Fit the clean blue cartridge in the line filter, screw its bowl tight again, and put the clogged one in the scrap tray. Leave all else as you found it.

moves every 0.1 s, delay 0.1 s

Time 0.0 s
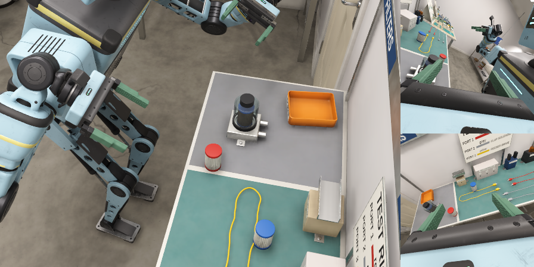C551 R466679400583550476469505405110e384711378 L528700504445506416421462548110e514748585

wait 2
R500499500501500499500
R500498500503501498500
R500497500505501497500
R499496501507502497500
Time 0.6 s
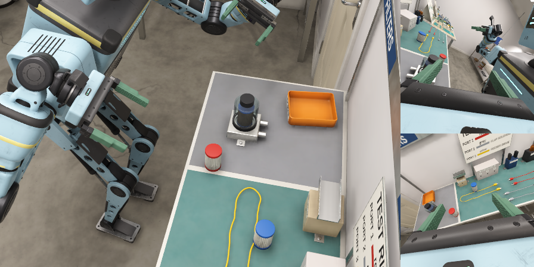C551 R466679400584549476468509406110e384711378 L528700504445506416421462548110e514748585

R499494501509502496500
R499493501510502494500e506507500
R499492501512502493500e508510500
R499491501514502493500e508509500
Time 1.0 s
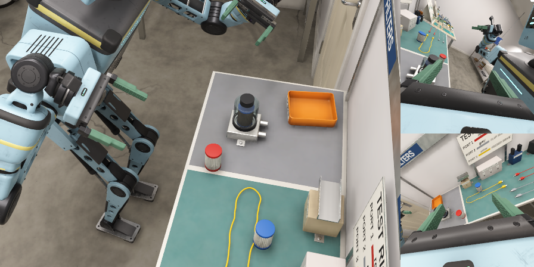C551 R465676400587545480467524409110e385713378 L528700504445506416421462548110e514748585

R499489502516502492500e508508500
R499488503518502491500e509509500
R499486503520502491500e511510499
R498484504522501490500e513509500
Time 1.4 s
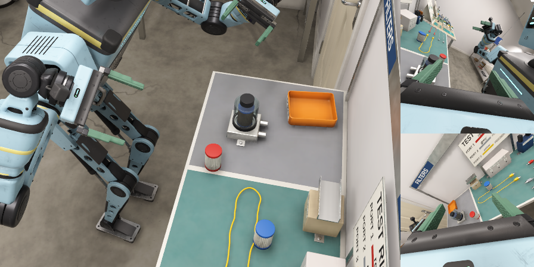C551 R465670401593536489469555422110e390718378 L528700504445506416421462548110e514748585

R497484505523500490500e514509501
R497483505525499490500e516510501
R497480506527498490500e519509500
R496479507527496491500e522508499
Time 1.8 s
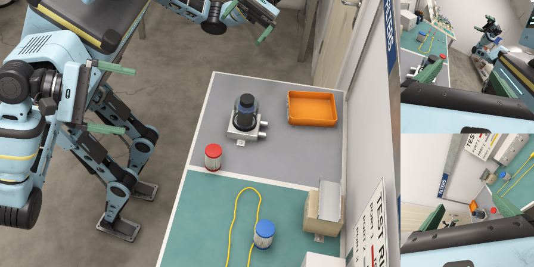C551 R464664403597525499479580444110e395721378 L527700504445506416421462548110e514748585

R495477508528494491500e524506500
R494476510529493492500e525505500
R493475511530491492500e527502501
R493475512530489494500e530501501
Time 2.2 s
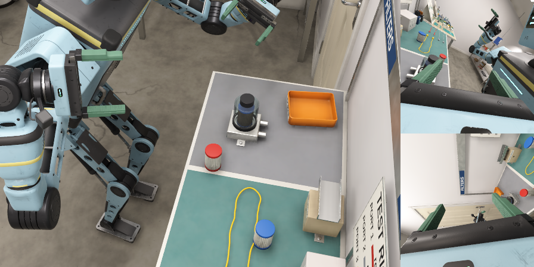C551 R461652407598505518497599488110e408724378 L527700503445506416421462548110e514748585

R496476512530486497500e533498502
R506481512527484502500e536496503
R522492510521485508500e536495504
R535503509514487513500e533495505
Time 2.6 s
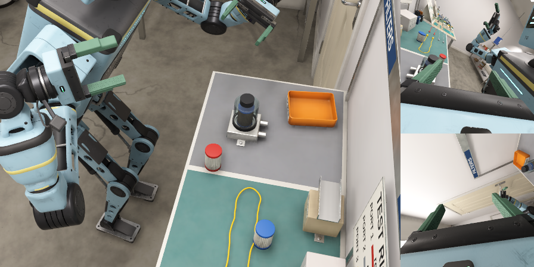C551 R464645412592496538493596528110e423722379 L527700503445506416421462548110e514748585

R542512510508489515500e530496507
R544516513505490516500e529496508
R544518517503490517500e527494508
R543519521502491518500e526493508
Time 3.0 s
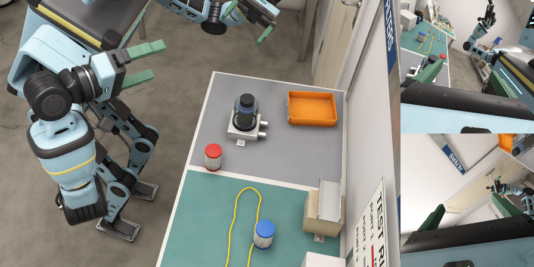C551 R481650416585510551469589534110e433721381 L527700503445506416421462548110e514748585

R542520524500491518500e527492509
R540523527499492518500e526492510
R538524529498493517500e525491511
R535525531496494517500
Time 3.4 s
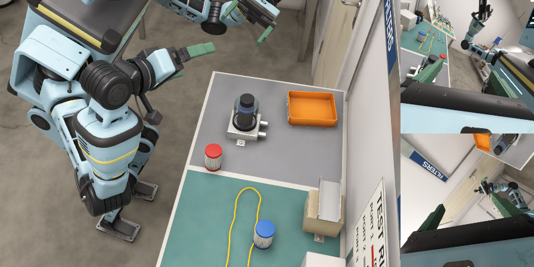C551 R501661429570534563439574528110e447716386 L528700503445506416421462548110e514748585

R533526533495494518500
R529527533494495517500
R526529532492495516500
R524530531491496516500e520486513
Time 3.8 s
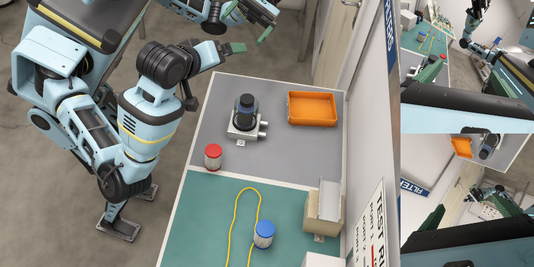C551 R513672441554553565421559518110e455713390 L528700503445506416421462548110e514748585

R521530529491497516500e518485512
R518530527489498515500e517486513
R516530526488499514500e517486514
R513529523488500512500e515485513
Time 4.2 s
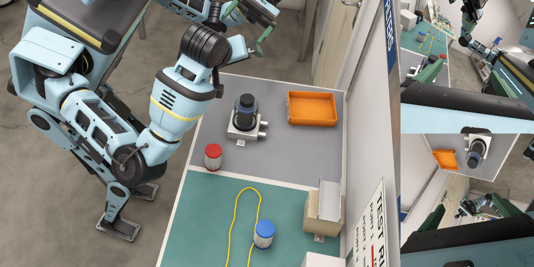C551 R522685454536573558409540506110e464707396 L528700503445506416421462548110e514748585

R511530519488500512500e514489514
R509528516488500511500e513488514
R508527513488501510500e511487512
R507526510487502509500e510489512
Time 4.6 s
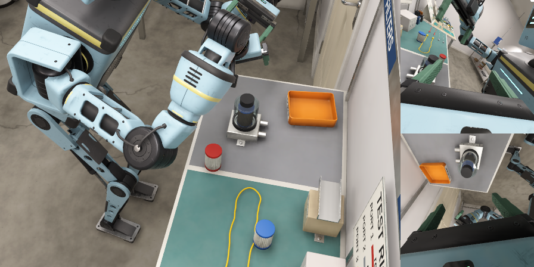C551 R527700463519589541402522500110e472699403 L528700504445506416421462548110e514748585

R506523507487502508500e510487512
R505521505488502507500e508489511
R504520503489502506500e507490510
R504517502489502505500e507490511
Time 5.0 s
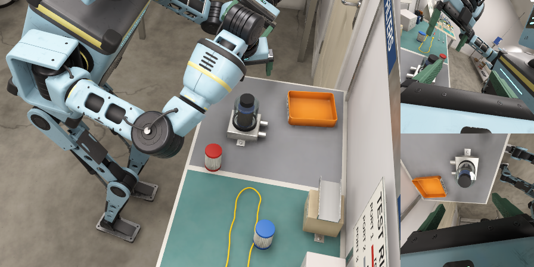C551 R529708465511596526401511499110e475696407 L528700504445506416421462548110e514748585

R503516500489502505500e506491510
R503513499491503504500e505491508
R502512498492503503500e505493508
R502510497493502503500e504494507
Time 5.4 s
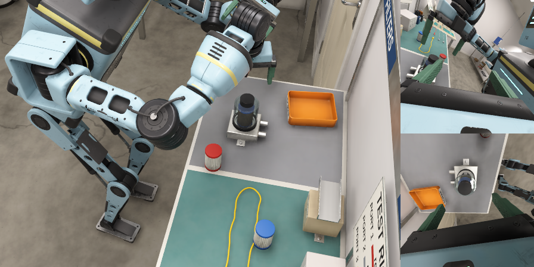C551 R531716465503599510400503502110e478691412 L528700504445506416421462548110e514748585

R501507498493501502500e503493506
R501507498494501502500e502496504
R501504498496501501500e501497502
R501503498498501501500
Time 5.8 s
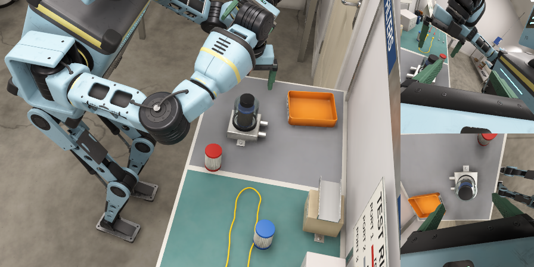C551 R531719464500600501400500503110e479689414 L528700504445506416421462548110e514748585

hold
R500500500499500500500
hold
hold
